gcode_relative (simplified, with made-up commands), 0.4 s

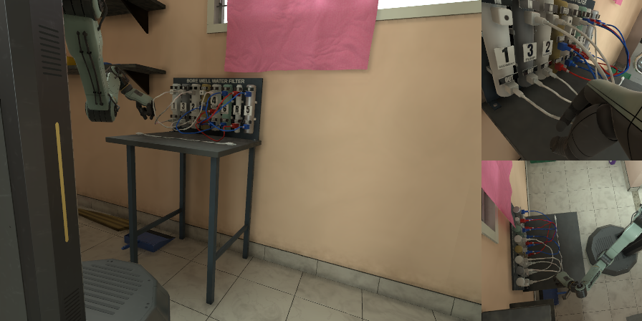R 698 193 818, 42 7 -90, 18 -98 1, 2, tips 20 41 149, 21 72 150, 8 53 89, -13 48 80. Base. Camera -565 -648 887, 95 23 -20, 24 -97 5

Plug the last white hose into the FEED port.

G91 G1 X-57.1 Y0.5 Z42.6 A-7.3 B1.8 C16.8 S2.3
